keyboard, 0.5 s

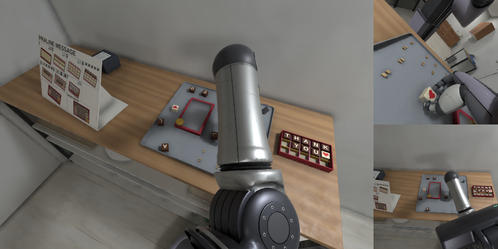R 170 591 402, -2 100 -3, -62 -4 -79, 15, tips 13 20 104, 13 58 105, 5 37 62, -8 34 55. Base. Head -46 52. Camera 1426, 0 78 62, 100 0 0

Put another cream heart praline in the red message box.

> r31 e1 x15 thumb 1 2 0 index 1 -2 0 middle 0 0 -3 ring 0 1 -3
